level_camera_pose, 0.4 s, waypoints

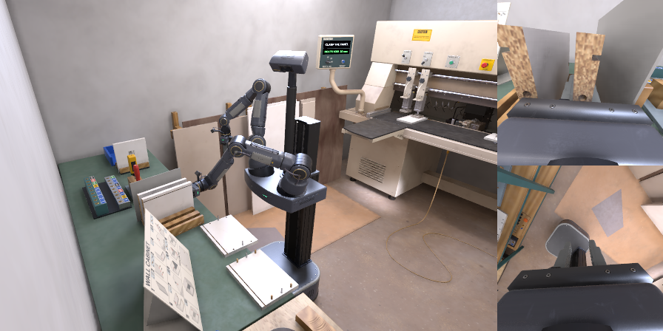R -157 790 1865, 0 100 0, 20 0 98, 34. L -397 832 1379, -76 0 -65, -65 0 76, 18. Base. Camera 946, 0 43 90, 100 1 0
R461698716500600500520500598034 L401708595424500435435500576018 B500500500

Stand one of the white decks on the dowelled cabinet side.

L410686602430538440435500576000
